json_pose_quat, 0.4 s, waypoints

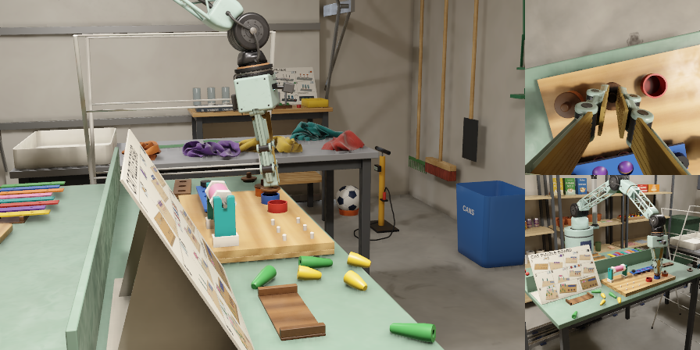R 1075 10 92, 13 -4 -99, -35 -94 -1, 13. Base. Camera 782 -1412 396, 18 96 -20, 98 -19 -2
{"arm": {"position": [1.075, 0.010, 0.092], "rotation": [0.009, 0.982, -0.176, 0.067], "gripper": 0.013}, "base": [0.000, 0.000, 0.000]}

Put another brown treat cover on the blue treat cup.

{"arm": {"position": [1.074, 0.012, 0.086], "rotation": [0.009, 0.982, -0.175, 0.068], "gripper": 0.000}}
